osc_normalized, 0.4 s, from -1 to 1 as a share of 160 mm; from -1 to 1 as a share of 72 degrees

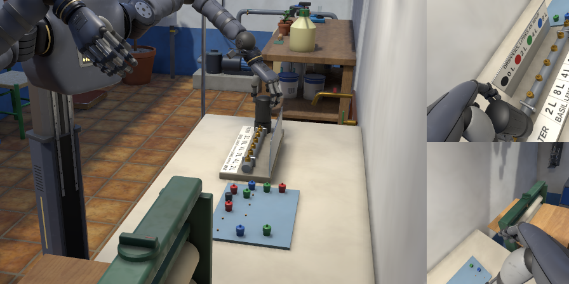R 527 -252 448, 43 61 -67, 76 -65 -11, 96, tips 15 -12 123, 21 106 124, 4 106 125, -13 107 122, -28 104 102. L 401 516 137, 0 0 -100, -100 8 0, 66, tips 15 -6 124, 23 -87 125, 6 -87 125, -10 -41 66, -22 -39 59. Base. Camera 1359 -1049 696, -56 74 -36, 80 61 1

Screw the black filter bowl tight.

[0.000, 0.000, 0.000, 0.000, 0.000, 0.000, -1.00, 0.000, 0.000, 0.000, 0.000, 0.000, 0.000, 0.000, 0.000, 0.000, 0.000, 0.000, 0.000, 0.000, 0.000, 0.000, -0.002, 0.001, -0.002, -0.001, 0.002, 0.315, -0.37, 0.000, 0.000, 0.000, 0.000, 0.000, 0.000, 0.000, 0.000, 0.000, 0.000, 0.000, 0.000, 0.000, 0.000, 0.000, 0.000, 0.000, 0.000]
